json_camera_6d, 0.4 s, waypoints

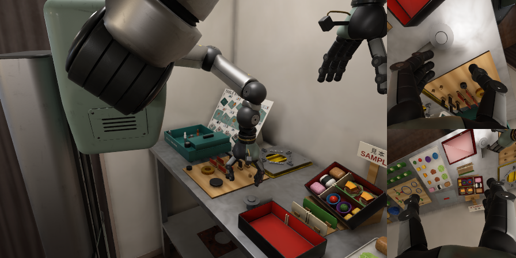R 351 -108 554, 2 94 34, -20 -33 92, 126, tips 0 -75 145, 23 74 147, 0 74 147, -23 74 147. L 185 177 915, 2 93 36, -99 -4 16, 69, tips 0 44 145, 23 -42 146, 0 -42 147, -23 -42 147. Base. Camera 1432, -3 -94 -34
{"right": {"position": [0.351, -0.108, 0.554], "rotation": [-0.980, 0.089, -0.178, -0.198, -0.330, 0.923], "gripper": 0.126, "thumb": [0.000, -0.075, 0.145], "index": [0.023, 0.074, 0.147], "middle": [0.000, 0.074, 0.147], "ring": [-0.023, 0.074, 0.147]}, "left": {"position": [0.185, 0.177, 0.915], "rotation": [-0.168, 0.355, -0.920, -0.986, -0.042, 0.164], "gripper": 0.069, "thumb": [0.000, 0.044, 0.145], "index": [0.023, -0.042, 0.146], "middle": [0.000, -0.042, 0.147], "ring": [-0.023, -0.042, 0.147]}, "base": [0.000, 0.000, 0.000]}

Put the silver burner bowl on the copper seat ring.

{"right": {"position": [0.351, -0.108, 0.553], "rotation": [-0.980, 0.089, -0.178, -0.198, -0.330, 0.923], "gripper": 0.126, "thumb": [0.000, -0.075, 0.145], "index": [0.023, 0.074, 0.147], "middle": [0.000, 0.074, 0.147], "ring": [-0.023, 0.074, 0.147]}, "left": {"position": [0.201, 0.221, 0.885], "rotation": [-0.024, 0.357, -0.934, -0.999, 0.019, 0.034], "gripper": 0.069, "thumb": [0.000, 0.044, 0.145], "index": [0.023, -0.042, 0.146], "middle": [0.000, -0.043, 0.147], "ring": [-0.023, -0.042, 0.147]}, "base": [0.000, 0.000, 0.000]}
